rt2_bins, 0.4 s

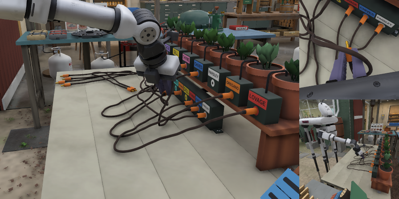R 787 -207 120, 37 38 -84, 72 -69 0, 12. Base. Camera 545 -944 388, 24 90 -36, 97 -26 0

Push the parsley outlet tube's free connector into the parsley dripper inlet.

0 164 121 138 128 128 40 255 128 128 128
